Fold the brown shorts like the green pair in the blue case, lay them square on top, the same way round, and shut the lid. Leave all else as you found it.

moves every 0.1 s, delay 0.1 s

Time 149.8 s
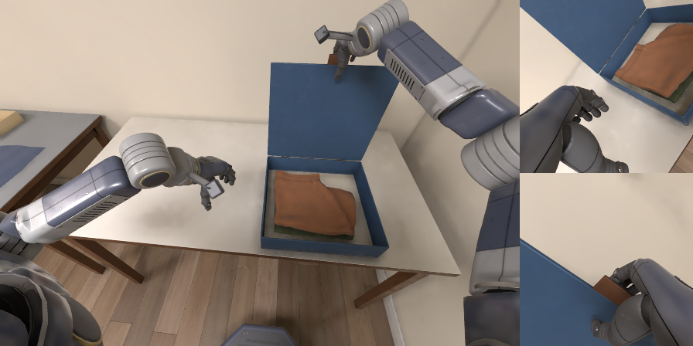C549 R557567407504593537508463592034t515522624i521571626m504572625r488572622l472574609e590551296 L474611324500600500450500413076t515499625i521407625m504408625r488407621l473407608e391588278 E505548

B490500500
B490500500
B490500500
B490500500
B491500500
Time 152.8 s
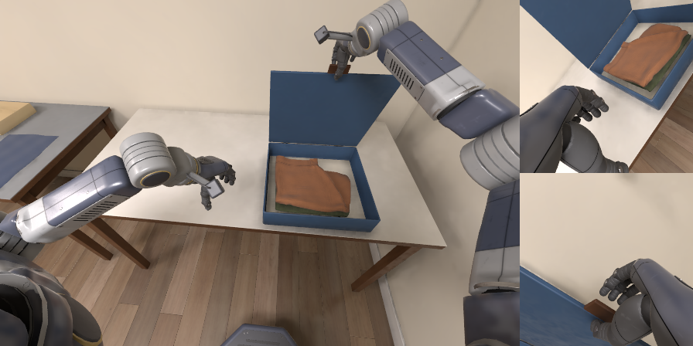C549 R557567407504593537508463592035t515522625i521571626m504572625r488572622l472574609e589551296 L474611325500600500450500413076t515499625i521407625m504408625r488407621l473407608e391588279 E505548

hold
hold
R500500495
R500501491501500500500
R500503487502500501500
R500504483502500500500
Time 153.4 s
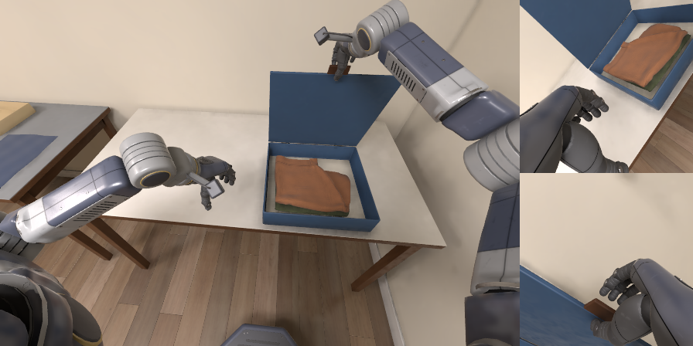C549 R557568405504592538508462592034t515523625i521571626m504572625r488572622l472574609e593552294 L474611325500600500450500413076t515499625i521407625m504408625r488407621l473407608e391588279 E505548

R499505479502500500500t500501499
R498507477503500500500
R498508476503500500500e517506488
R498508476503499500500e516506488
R498508476503499500500e514506489
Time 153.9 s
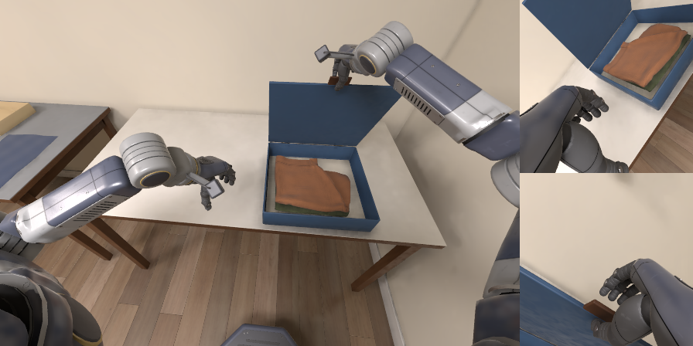C549 R556571395504590543508457590034t515522624i521571626m504572625r488572622l472574609e601555289 L474611325500600500450500413076t515499625i521407625m504408625r488407621l473407608e391588279 E505548

R498510477503500500500t500501500e513508489
R498510477503500500500e512509489
R498511477503500500500t500501500e511509489
R499512478503500499500
R499512478503500499500
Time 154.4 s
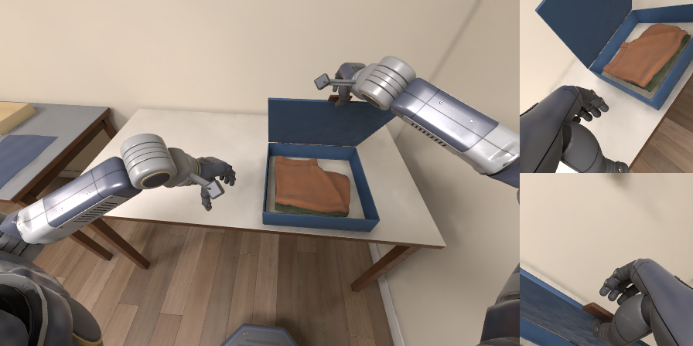C549 R555577383503588548507452587035t515522624i521571626m504572625r488572622l472574609e609559282 L474612325500600500450500413076t515499625i521407625m504408625r488407621l473407608e391588279 E505548

R499513478502500500500
R499513479502500500500
R498514479503500500500
R498514479503500499500e506514490
R498515480503500499500e507511489
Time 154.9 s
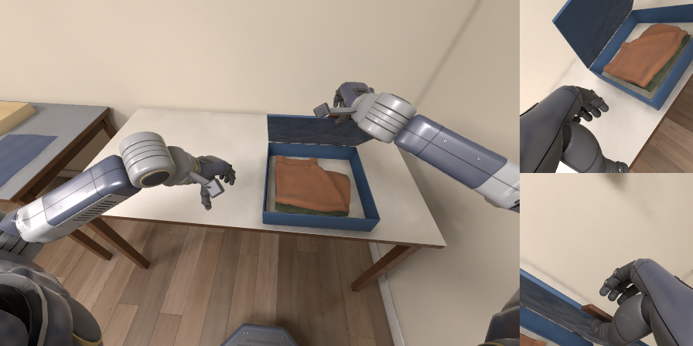C549 R555584372504585553507447584035t515521624i521571626m504572625r488572622l472574609e614567276 L474611325500600500450500413076t515499625i521407625m504408625r488407621l473407608e391587279 E505548

R498515481503500500500
R499517481503500500500t501503501
R499517481503500500500
R499517482503500500500t501503500
R498517483503500500500t500503499
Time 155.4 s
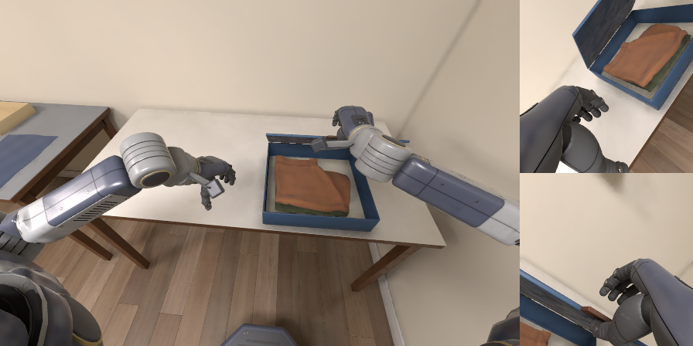C549 R554593362505581558507442581035t515521625i521571626m504572625r488572622l472574609e617576269 L474611325500600500450500413076t515499625i521407625m504408625r488407621l473407608e391588279 E505548

R498518483503500499500t500503499e502516488
R499519483503500499500t500503499e502516487
R499519483503500500500e500518486
R498519484503500500500
R499519484503500500500
